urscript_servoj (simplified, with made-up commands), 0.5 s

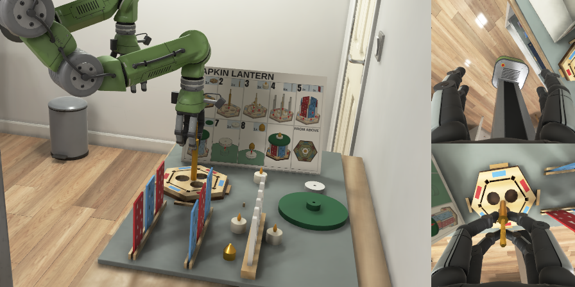R joints -6 -32 58 77 134 128 -86, 400 -165 141, 0 0 -100, -70 -72 0, 10, tips 19 -13 147, 18 13 147, -18 5 145, -18 -5 145. L joints -6 -54 78 85 125 142 -128, 346 172 221, 0 0 -100, 20 -98 0, 126, tips 18 74 147, 18 -74 147, -18 -74 147, -18 74 147. Torso joints 835. Base. Camera -198 -1298 657, 48 80 -37, 87 -49 7
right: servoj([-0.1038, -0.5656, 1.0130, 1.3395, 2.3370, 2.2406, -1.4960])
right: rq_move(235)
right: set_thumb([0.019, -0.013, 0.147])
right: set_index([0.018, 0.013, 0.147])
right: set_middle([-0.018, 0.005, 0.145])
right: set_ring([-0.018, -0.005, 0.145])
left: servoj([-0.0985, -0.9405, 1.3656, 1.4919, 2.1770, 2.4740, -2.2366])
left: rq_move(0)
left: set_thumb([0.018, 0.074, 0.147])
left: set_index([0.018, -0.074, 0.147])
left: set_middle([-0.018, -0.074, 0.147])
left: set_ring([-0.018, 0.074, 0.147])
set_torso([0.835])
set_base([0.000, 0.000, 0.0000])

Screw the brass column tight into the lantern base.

right: servoj([-0.1086, -0.4080, 0.8294, 1.4156, 2.2860, 2.3226, -0.4189])
right: rq_move(255)
right: set_thumb([0.019, 0.007, 0.137])
right: set_index([0.018, -0.014, 0.132])
right: set_middle([-0.018, -0.017, 0.132])
right: set_ring([-0.018, 0.017, 0.132])
set_base([0.000, 0.000, 0.0002])
